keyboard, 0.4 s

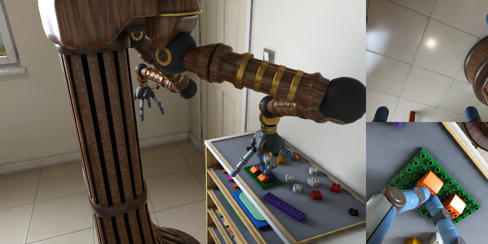R 308 705 1025, 0 100 0, -32 0 95, 0, tips 0 -8 179, 146 0 157, 0 10 180, -144 0 159. L -277 752 1806, 0 100 -1, 99 0 -11, 195, tips 0 110 179, 110 0 179, 0 -110 179, -110 0 179. Base. Camera 767, -2 42 91, 100 4 0

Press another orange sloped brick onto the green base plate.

R> f12 thumb 0 12 -6 index -10 0 8 middle 0 -17 -10 ring 14 0 12
